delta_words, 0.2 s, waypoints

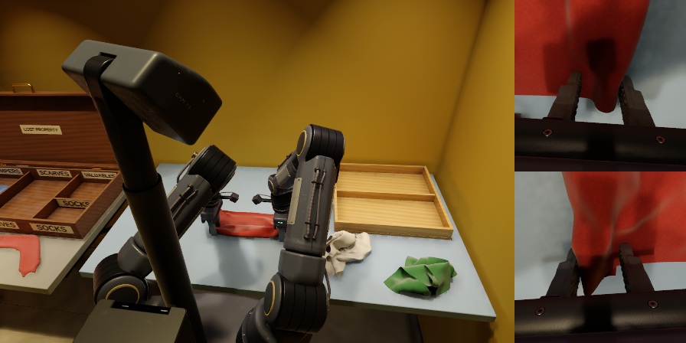R 34 841 843, 0 100 1, 17 -1 99, 38. L -210 841 888, 0 100 0, -18 0 -98, 38. Base. Camera 1634, -4 56 83, 100 7 0

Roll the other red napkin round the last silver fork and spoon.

R right 1 down 1 tipnear 1 close 2 L down 1 near 1 tipaway 0 close 2 B500500500
